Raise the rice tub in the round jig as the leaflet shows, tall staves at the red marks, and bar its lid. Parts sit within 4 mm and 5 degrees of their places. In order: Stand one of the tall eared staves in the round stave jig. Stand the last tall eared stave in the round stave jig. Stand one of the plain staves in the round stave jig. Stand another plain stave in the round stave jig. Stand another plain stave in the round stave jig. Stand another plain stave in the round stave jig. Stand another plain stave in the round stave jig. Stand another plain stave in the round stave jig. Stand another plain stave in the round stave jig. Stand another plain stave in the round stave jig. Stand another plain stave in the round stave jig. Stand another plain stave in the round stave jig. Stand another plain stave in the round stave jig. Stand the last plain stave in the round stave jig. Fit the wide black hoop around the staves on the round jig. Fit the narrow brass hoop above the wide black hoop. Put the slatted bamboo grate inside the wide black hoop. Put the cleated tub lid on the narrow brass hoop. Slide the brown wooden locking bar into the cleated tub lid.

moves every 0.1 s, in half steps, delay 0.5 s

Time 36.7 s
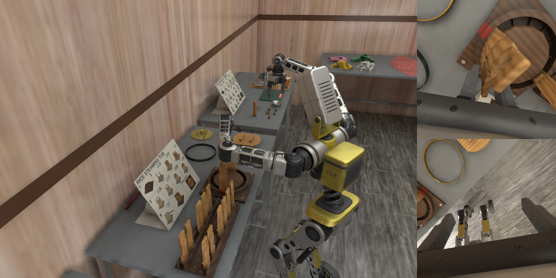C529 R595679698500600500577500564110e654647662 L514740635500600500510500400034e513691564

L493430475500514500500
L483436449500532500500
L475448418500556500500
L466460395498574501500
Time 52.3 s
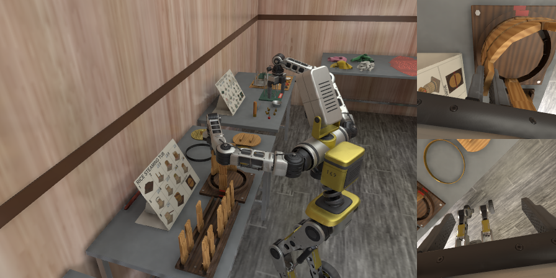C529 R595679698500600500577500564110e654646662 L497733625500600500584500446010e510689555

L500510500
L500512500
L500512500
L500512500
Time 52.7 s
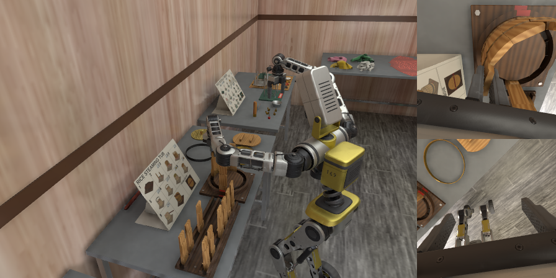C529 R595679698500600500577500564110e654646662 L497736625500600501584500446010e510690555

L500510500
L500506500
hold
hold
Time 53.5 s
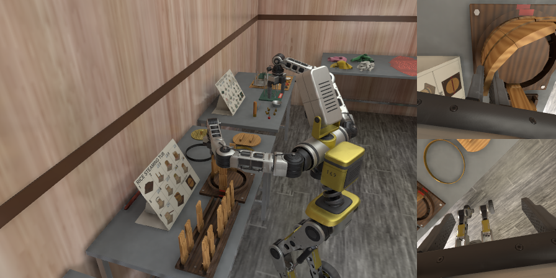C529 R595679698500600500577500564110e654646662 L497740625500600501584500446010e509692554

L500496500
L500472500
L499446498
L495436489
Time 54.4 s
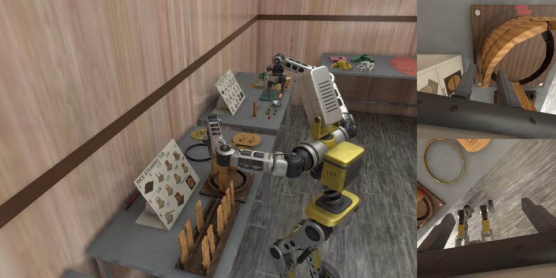C529 R595679698500600500577500564110e654646662 L497733625500600501584500446034e510688554

L467492391500494500500
L471498383500492500500
L477504382499492498500
L483508380499492498500
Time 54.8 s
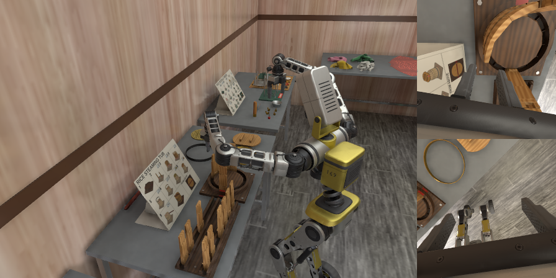C529 R595679698500600500577500564110e654646662 L493725617500600500585500447034e508686546

L485508380498492501500
L484508378498492501500
L485510380500492500500
L485510380499492498500
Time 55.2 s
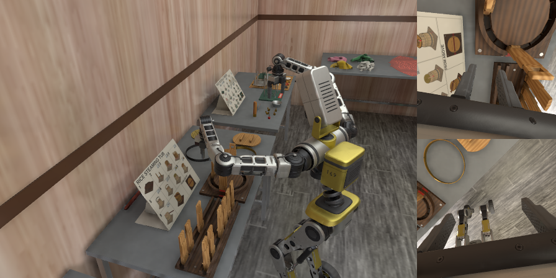C529 R595679698500600500577500564110e654646662 L486724593500600501588501452034e508688524

L485510380498492499500
L485508380498492501500
L484508384500494500500
L486508390500494500500
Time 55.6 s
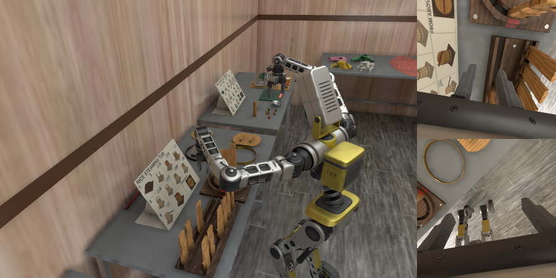C529 R595679698500600500577500564110e654646662 L483726567500600501590500457034e515691502

L488506414498494501500e533510462
L492504442498496501500e521508478
L496502472e508504492
Le501500498
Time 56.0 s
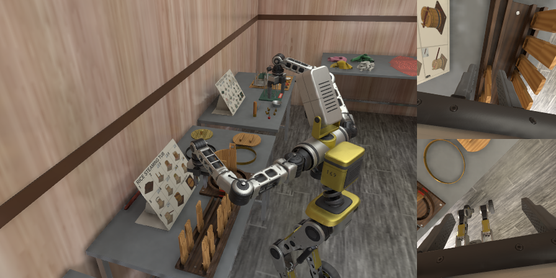C529 R595679698500600500577500564110e654646662 L479728541500600500593500463034e525693487

L500500500
hold
L500504500
L500524500
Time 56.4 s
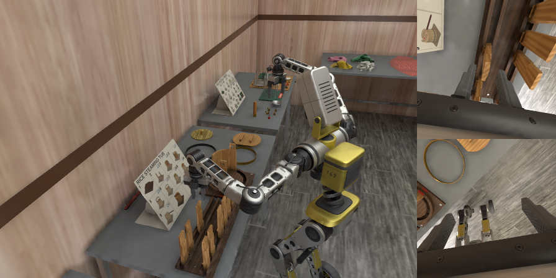C529 R595679698500600500577500563110e653647662 L477729525500600500594500466034e531695481

L500544500502500499500
L500554500
L500552500
L501534502
L500514500500500500466
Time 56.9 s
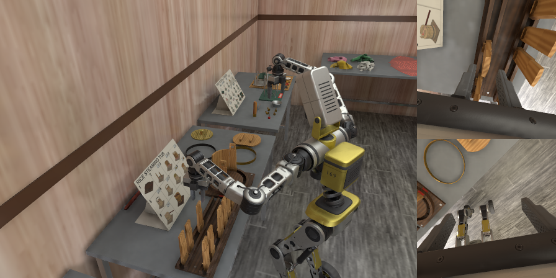C529 R595679698500600500577500564110e653647662 L477730525500600500594500466034e531695480

L500504500
hold
hold
hold
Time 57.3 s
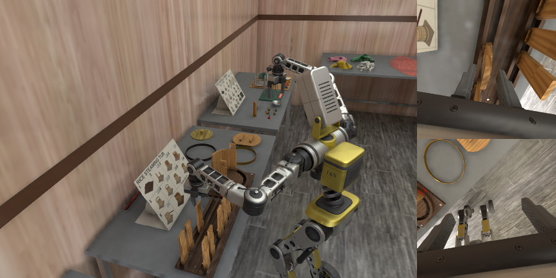C529 R595679698500600500577500564110e653647662 L477741525500600501594500466034e533694479

hold
L500496500
L500466500
L499438504500502500500
L502440522500514500500
L506462544500532500500
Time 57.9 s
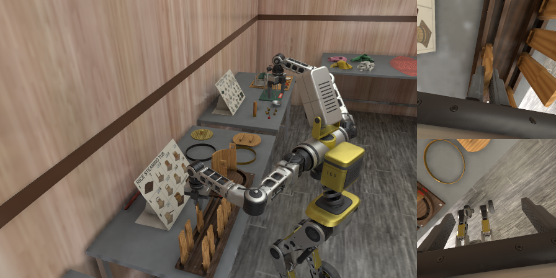C529 R595679698500600500577500564110e653647662 L477742525500600501594500466010e533694479

L510484564500560500500
L512496580500582500500
L512500588500592500500
L511500590500592500500
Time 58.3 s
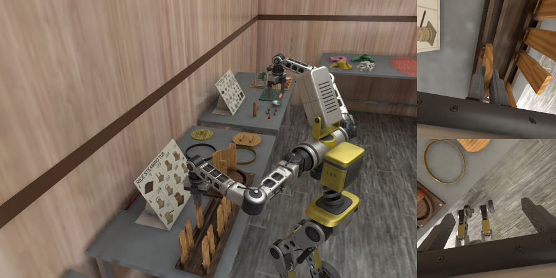C529 R595679698500600500577500564110e653647662 L477732527500600501592500462010e531694481

L513500590500592500500e463494554
L512500588500594500500e466490555
Re502494501 L512500588500594500500e466488557
L512500588500592500500e469492561
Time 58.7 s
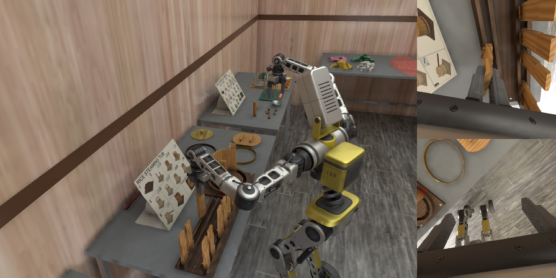C529 R595679698500600500577500564110e653647662 L480730542500600500559500419010e524693488

L512498588502592499500e470494564
L512500588502594499500e475490565
L512500588502594499500
L510500589501594502500
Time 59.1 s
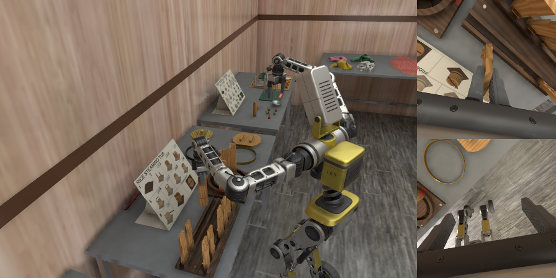C529 R595679698500600500577500563110e654646662 L482730561500600500494500400010e516692500

L510500589501594502500
L512500588500592500500
L514500586502590499500
L513500582502584499500
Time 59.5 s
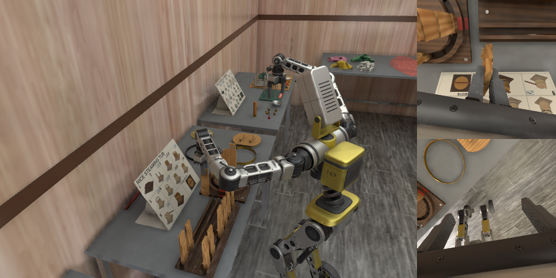C529 R595679698500600500577500564110e654646662 L485730581501600500431500427010e510690515

L514502571500554500500
L517504560500522500500
L520508548
L520508540
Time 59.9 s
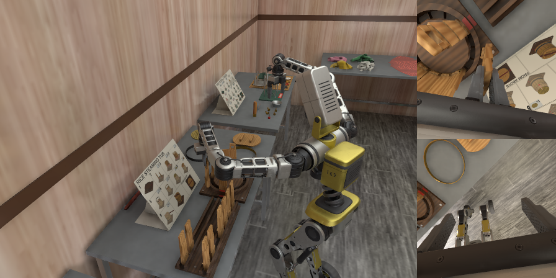C529 R595679698500600500577500564110e654646662 L488730599500600500401500487010e507689532

L513506523
hold
hold
hold
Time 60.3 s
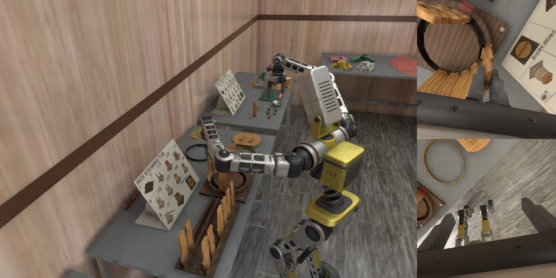C529 R595679698500600500577500564110e654646662 L491731613500600500401500512010e508689544

L500498500500502500500
hold
L500502500
L504506501
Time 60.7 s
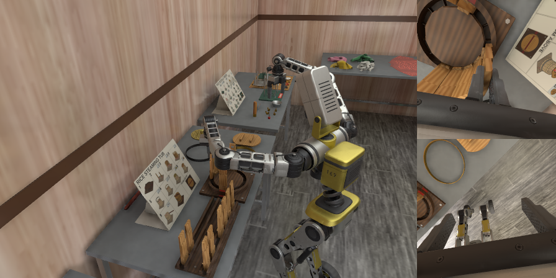C529 R595679698500600500577500564110e654646662 L493732616500600500401500512010e508689546

L506510500
L504510499
L502510499
L500510500
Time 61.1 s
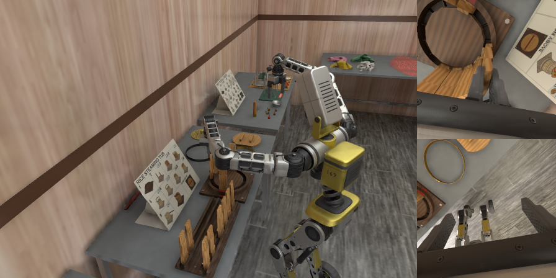C529 R595679698500600500577500564110e654646662 L493732616500600500401500513010e508689546

L500512500
L500512500
L500512500
L500512500
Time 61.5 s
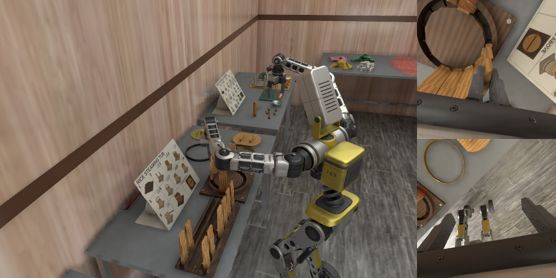C529 R595679698500600500577500564110e654646662 L494734616500600500401500513010e508690546

L500512500
L500510500
L500510500
L498512501
